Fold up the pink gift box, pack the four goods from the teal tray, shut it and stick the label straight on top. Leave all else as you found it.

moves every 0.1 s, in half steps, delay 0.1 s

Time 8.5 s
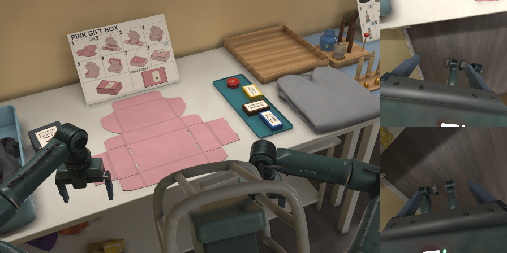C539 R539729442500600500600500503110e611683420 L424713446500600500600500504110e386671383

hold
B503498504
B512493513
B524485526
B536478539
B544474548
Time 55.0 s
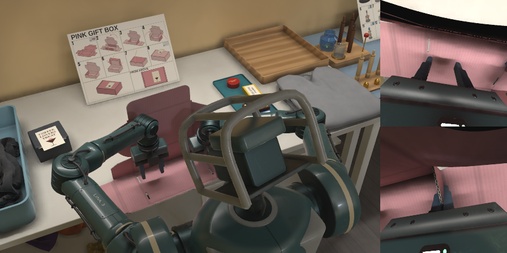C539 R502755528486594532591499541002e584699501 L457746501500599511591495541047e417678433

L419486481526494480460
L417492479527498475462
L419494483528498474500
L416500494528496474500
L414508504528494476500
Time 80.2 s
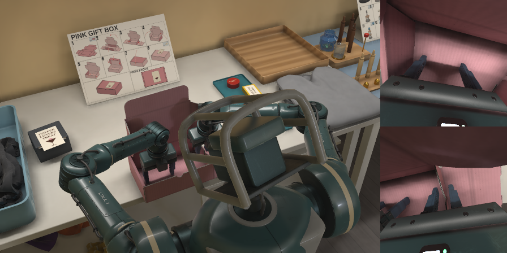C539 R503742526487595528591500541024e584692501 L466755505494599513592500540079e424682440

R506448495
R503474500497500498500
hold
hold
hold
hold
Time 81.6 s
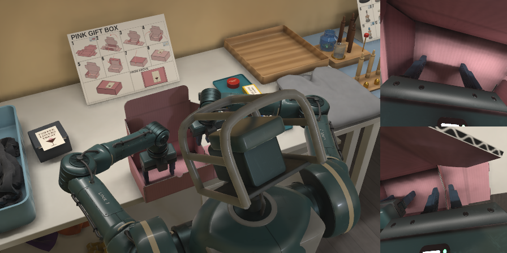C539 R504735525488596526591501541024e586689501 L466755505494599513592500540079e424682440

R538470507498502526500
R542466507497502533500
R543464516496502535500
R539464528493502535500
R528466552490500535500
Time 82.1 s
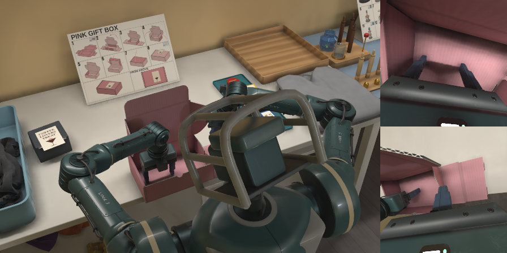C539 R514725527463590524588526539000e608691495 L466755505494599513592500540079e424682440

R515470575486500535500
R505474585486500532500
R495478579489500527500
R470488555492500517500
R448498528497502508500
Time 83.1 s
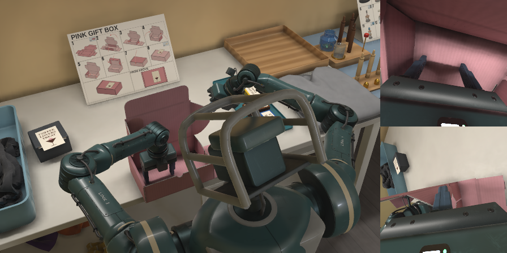C539 R506717538438576516576555534000e605694496 L466755505494599513592500540079e424682440

R462504445
R442502458
R433502476
R427500499
R426502514
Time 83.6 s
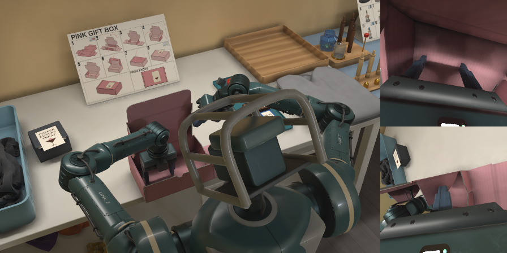C539 R494717527438576517576555534000e596693499 L466755505494599513592500540079e424682440

R438504525
R455504526
R475504519
R490504510
hold
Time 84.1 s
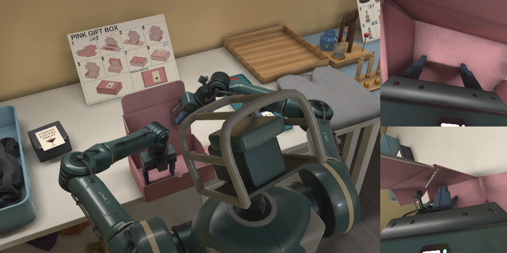C539 R482717531438577516576555534000e586693501 L466755505494599513592500540079e424682440

hold
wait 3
R498504506498500499500
hold
hold
R499504504
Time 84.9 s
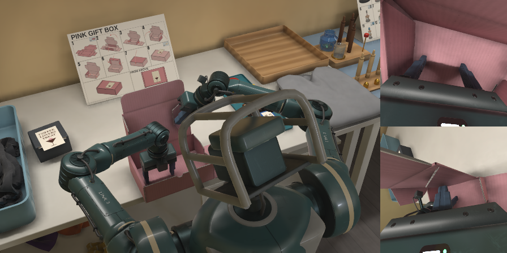C539 R482717532438577516576555534000e586692501 L466755505494599513592500540079e424682440

hold
R510502503500500500540
R531500499500500500540
R557498498500500500540
R577496501498502499540
R588498507498502499540
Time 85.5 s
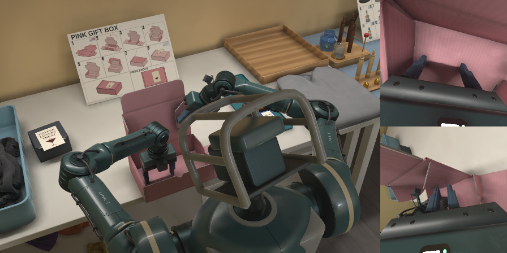C539 R491716531438576516576555534026e596693499 L466755505494599513592500540079e424682440

R591500517500500500539
R585508515501498496500 L498530499
R576520500504498485500 L501522496
R562530482507500475500 L504518488
R556536467510500467500e526482490 L510518475
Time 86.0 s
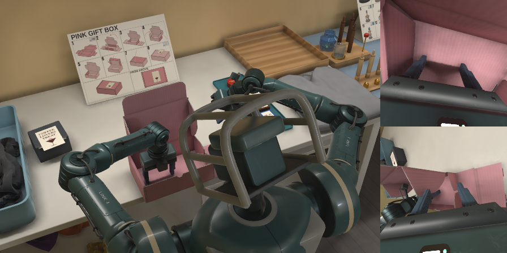C539 R513718531443580518580549535070e612693493 L466755505494599514591500540079e424681440

R552538459511500463500e516482492 L513522470
R552538459512498461500e509482495 L510530477
R552540459512498461500 L507536485
R550540458512500461500
R549548457511500466500
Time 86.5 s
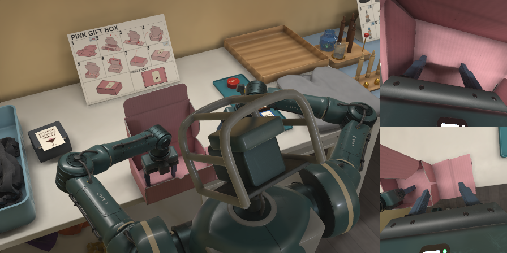C539 R527727520471592527590517539070e615689492 L467755502493598516591500541080e423681439

R547560455505498474500
R544574453498500483500
R541586451495500491500
R532592462503500500500
R519594482515500507500
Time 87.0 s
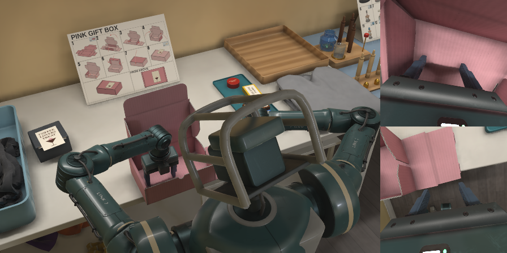C539 R538745507487595529592500540070e621695488 L467755502493598516591500541080e423681439

R507588498524502511500
R497578510532502514500
R490562523535500517500
R482540539535500517500
R480512545532500514500
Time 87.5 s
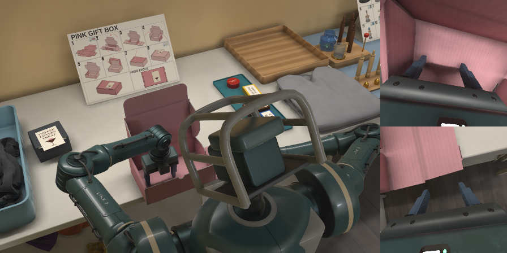C539 R539765508477583552592500540070e625706484 L467755502493598516591500541080e423681439

R482490539524500511500
R488472526514500505500
R493458515
R494446511498500499500e500468507
R491440511492500497500
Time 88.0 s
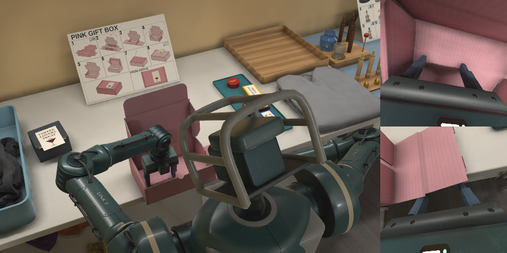C539 R536760515472573563591500541070e624704485 L467755502493598516591500541080e423681439

R487438510486502495500 L504536485
R481436508479502491500
R476430504473502489500
R473422499467500487500
R468420493464500485500
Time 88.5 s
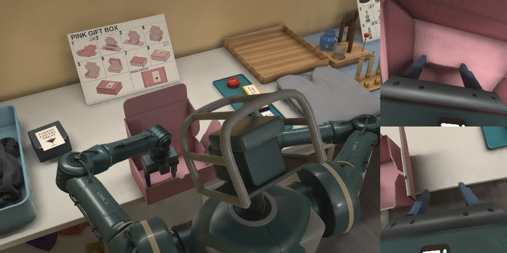C539 R532743516478584550592500540070e617694490 L467755502493599516591500541080e423681439

R461420488462500483500
R451430482462500483500
R444452477467498484500
R440476474473498486500
R440500474476500489500
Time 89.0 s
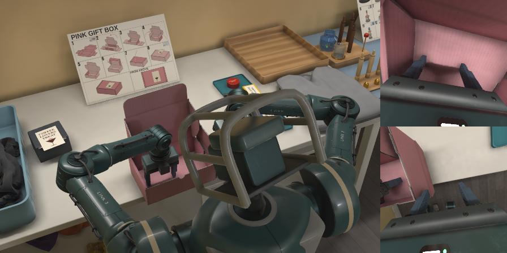C539 R520727512491597521592500540069e597686499 L467755502493599516591500541080e423681439

R438518475479500494500
R441538478485500496500
R455554483493500500500
R469564488
R487568497
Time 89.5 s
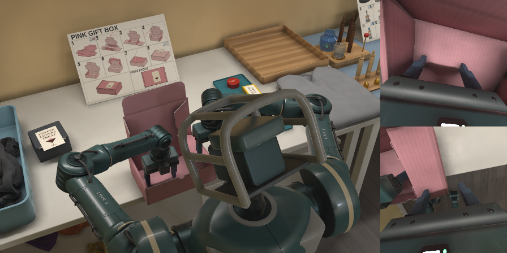C539 R508734506497600508592499540069e583690501 L467755502493599516591500541080e423681439

R505570504
R514560508
R515546509
R511528509
R506516505
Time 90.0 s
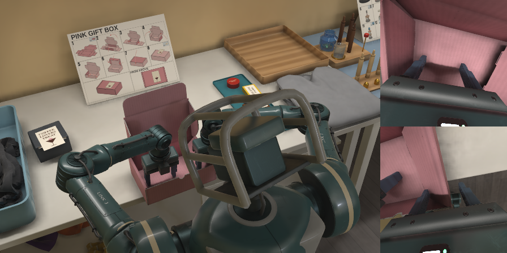C539 R509749507496600508592500540070e587696501 L467755502493599516591500541080e423681439

hold
hold
hold
R501504506498500499460
R502504507498498499460
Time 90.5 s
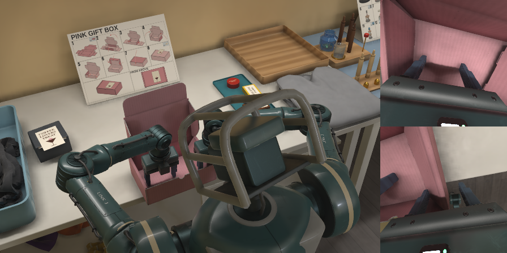C539 R510750507496600508591501540069e587696501 L467755502493599516591500541080e423681439

R501504508501496498460
R501502508501498498460
R500498507500498500460
R501496506500500500460
R504494505501500498466
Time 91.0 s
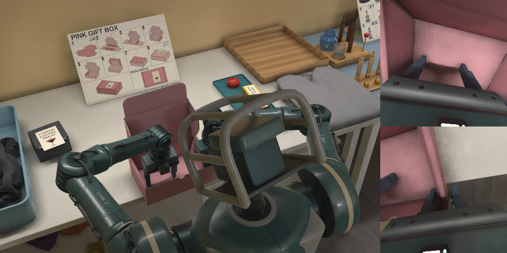C539 R509749508495600507590501543026e587696501 L467755502494599516591500541080e423681439

R508494509
R507492508
hold
R498502503
R498510503
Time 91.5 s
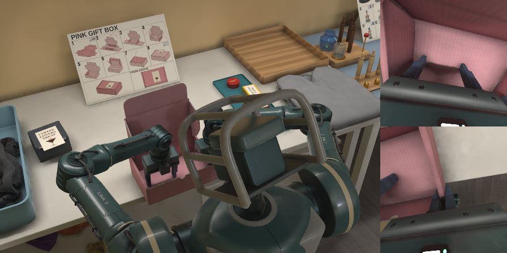C539 R510749508497600508591500542008e587696501 L468755502494599515591500541080e423681439

R498522503
R498532503
R498542503
R498548503
hold
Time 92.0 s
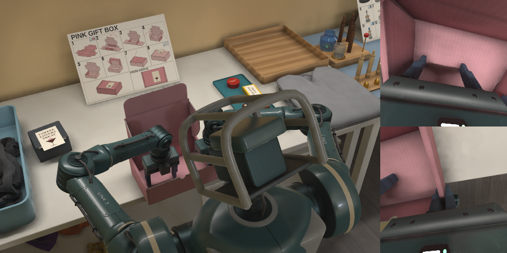C539 R510749508496599510591499543009e587696501 L468755502493599516591500541080e423681439

hold
hold
hold
R499530502496500499540
R499520502496500499540
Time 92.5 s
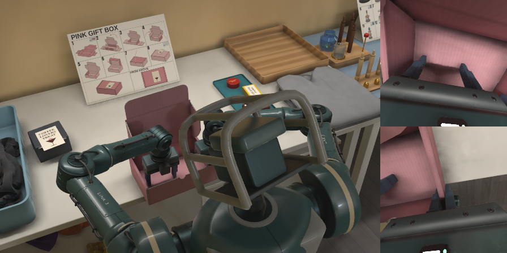C539 R510750508497600509591499542011e587697501 L468755502493599516591500541080e423681439

R496504502497500500540
R497472500499500502540e502478501
R500454500503500502540
R506436499508500503532
R514416498512500507500
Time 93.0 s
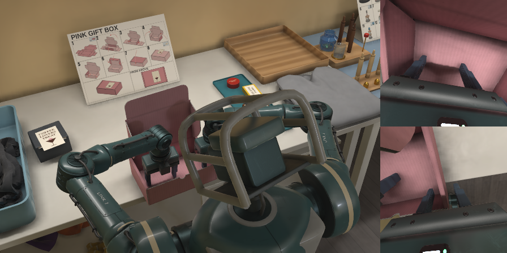C539 R511743508495599511591500542049e588692501 L468755502494599515591500541080e423681439

R525406497517500508500 L497534490
R537420498517500508500 L496528495
R541446499514500505500 L493522502
R527474501508500503500 L486520515
R509492502 L480518530
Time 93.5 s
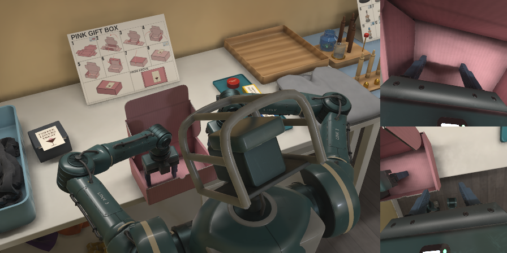C539 R519724507489596524591500542070e599684498 L467754502494599513591500541080e423682440

L475518539
L475518542
L476518544e519512517
L475518542e519512517
L474518543e517514513
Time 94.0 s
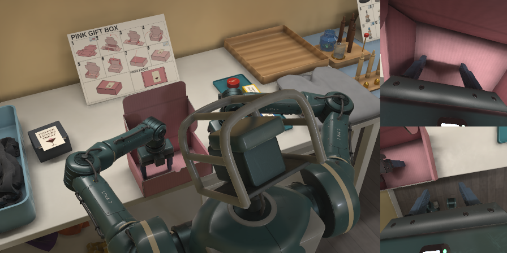C539 R519724507489597524591500542070e599684498 L462755512495599512591500540080e427683443

L475518542
R499502502 L475520542
L478522539
L484528528
L488534516
